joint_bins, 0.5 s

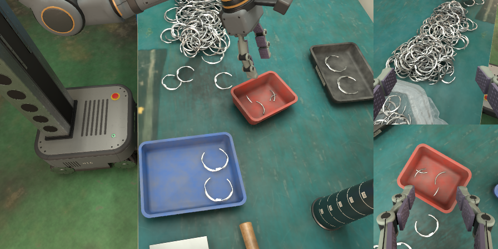R joints 31 2 78 -15 -84 -145, 655 -300 897, 40 -30 -87, -61 -79 0, 60. L joints 4 57 91 107 -76 107, 498 314 971, 27 -75 -60, -94 -35 2, 106. Torso joints 741. Camera 455 -701 1347, 4 49 -87, 100 -9 -1

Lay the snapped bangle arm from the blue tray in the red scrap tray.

128 128 128 128 128 128 145 128 128 128 128 128 128 255 128
